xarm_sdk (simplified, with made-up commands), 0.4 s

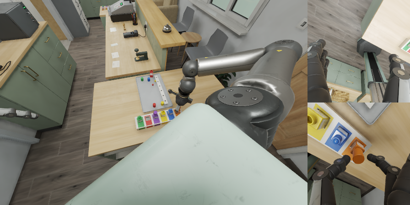R 284 -404 972, 2 -8 -100, 36 -93 8, 35, tips 0 -27 145, 23 103 129, 0 25 146, -23 100 131. L 491 268 1253, 0 0 -100, 0 -100 0, 126, tips 0 76 145, 23 -74 147, 0 -74 147, -23 -74 147. Base. Head -38 57. Camera 109 -44 1578, 43 -33 -84, -62 -79 0
right.set_servo_cartesian([284.1, -403.5, 972.5, 175.5, 0.5, 21.4])
right.set_gripper_position(233)
right.move_thumb(0.0, -27.0, 144.7)
right.move_index(23.0, 102.7, 129.1)
right.move_middle(0.0, 25.2, 146.5)
right.move_ring(-23.0, 100.1, 131.4)
left.set_servo_cartesian([490.7, 268.2, 1253.4, -180.0, 0.1, 0.0])
left.set_gripper_position(850)
left.move_thumb(0.0, 75.7, 144.9)
left.move_index(23.0, -74.0, 146.6)
left.move_middle(0.0, -74.0, 146.6)
left.move_ring(-23.0, -74.0, 146.6)
base.move(0.0, 0.0, 0.0)
head.move(-38.0, 57.0)

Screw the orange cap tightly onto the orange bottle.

right.set_servo_cartesian([284.2, -403.5, 971.2, 175.6, 0.5, 21.2])
right.set_gripper_position(214)
right.move_thumb(0.0, -24.0, 144.7)
right.move_index(23.0, 102.7, 129.3)
right.move_middle(0.0, 22.2, 146.5)
right.move_ring(-23.0, 103.5, 128.6)
left.set_servo_cartesian([491.0, 268.3, 1253.2, -180.0, 0.2, 0.0])
base.move(0.0, 0.1, 0.0)
